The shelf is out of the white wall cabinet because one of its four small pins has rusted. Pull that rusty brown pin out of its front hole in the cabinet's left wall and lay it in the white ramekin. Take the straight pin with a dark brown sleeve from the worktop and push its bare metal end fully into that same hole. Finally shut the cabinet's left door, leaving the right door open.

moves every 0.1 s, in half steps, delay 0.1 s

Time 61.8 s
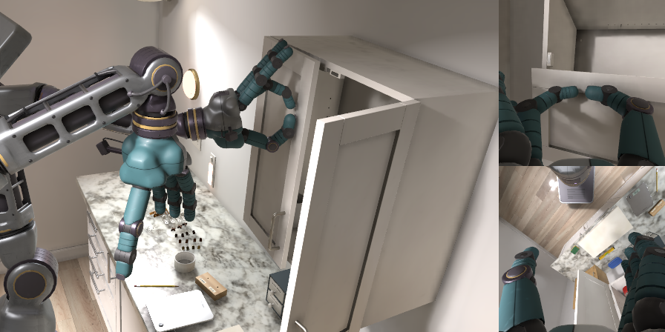C527 R467653464500600500529500596202t500381732i537616735m500616735r463616735e381619416 L543605547597479511521598502013t500522707i537336706m500480711r463336707e346619542

L514492506500494500500
L513496505501496499500
L510496505
L508496503
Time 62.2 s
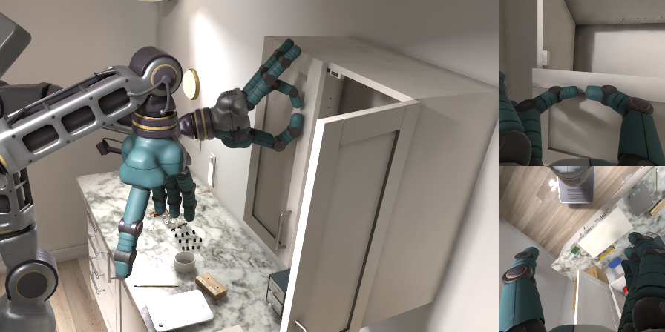C527 R467653464500600500529500596202t500381732i537616735m500616735r463616735e381619416 L547605548597479514520598503013t500522707i537336706m500480711r463336707e351618540

Lt500501501
Lt500502502
Lt500502503
hold
hold
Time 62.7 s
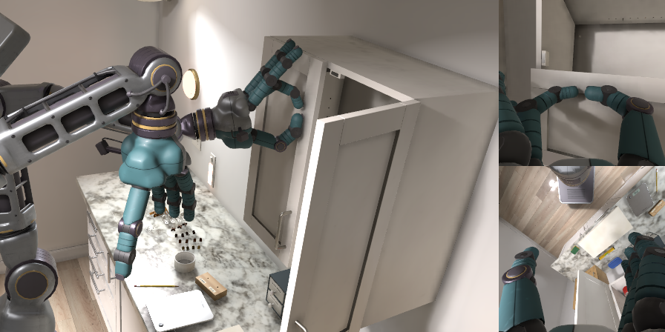C527 R467653464500600500529500596202t500381732i537616735m500616735r463616735e382619416 L547605548597480514520598503012t500521706i537336706m500480711r463336707e352618540

L489494500t500503503
L471494492t500504504m500499500
L448494485t500510502m500493499
L429492476t500512500m500488500
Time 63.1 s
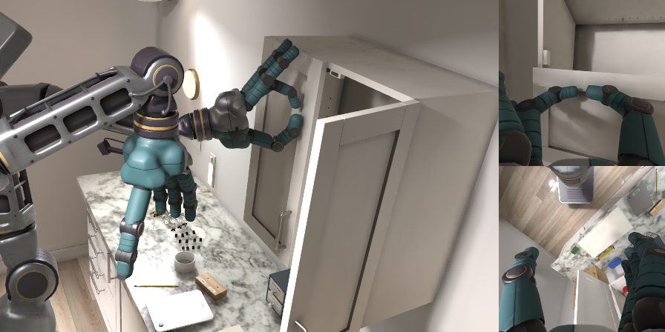C527 R468654464499600500529500596202t500381732i537616735m500616735r463616735e382619416 L543605547597479514521598503019t500525710i537336706m500478711r463336707e347619539

L422492474t500509499m500490500
L425494474t500505498
L436496477
L447496481
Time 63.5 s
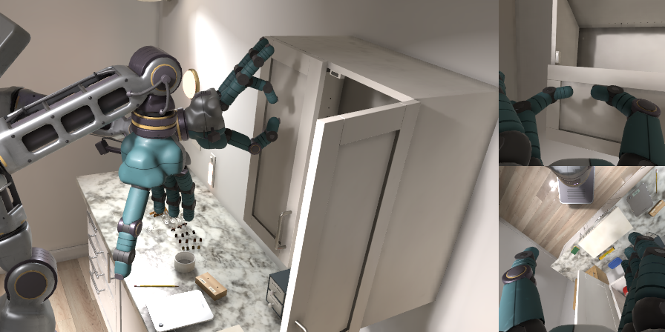C527 R467653464499600500529500596202t500381732i537616735m500616735r463616735e382619416 L528605543597478514521598503037t500534707i537336706m500469711r463336707e333622533

L467498487
hold
L496496498
hold
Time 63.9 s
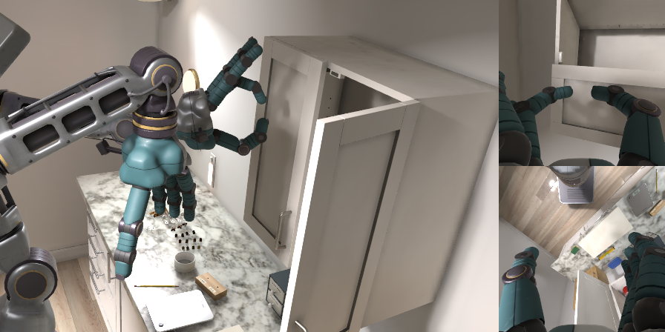C527 R467653464499600500529500596202t500381732i537616735m500616735r463616735e382619416 L524605541597479514521598503038t500534707i537336706m500469711r463336707e329624530

hold
hold
L493496495
L493494493
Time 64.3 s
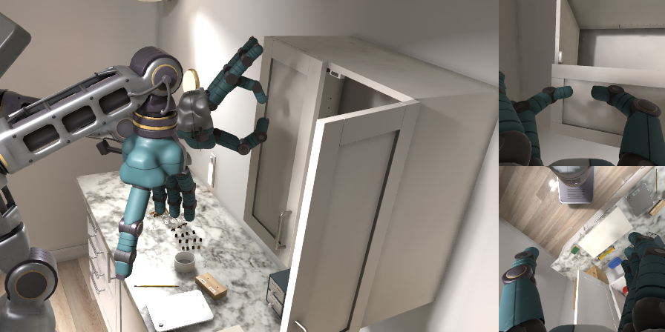C527 R467653464500600500529500596202t500381732i537616735m500616735r463616735e382619416 L524605541597479514521598503038t500534707i537336706m500469711r463336707e329624530

hold
hold
hold
hold
